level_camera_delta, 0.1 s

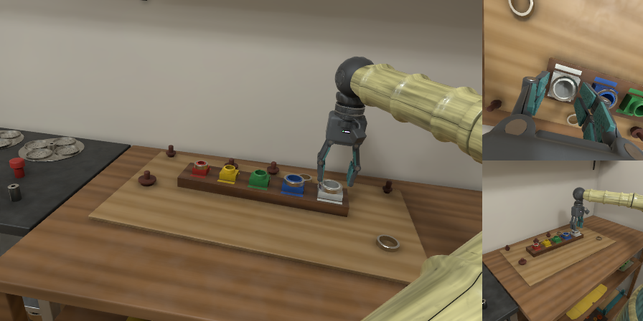R 256 362 743, 0 100 0, -98 0 22, 57. Base. Camera 461, 3 42 91, 100 -7 0

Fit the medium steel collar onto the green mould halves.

R519491469500500500500 B500500500
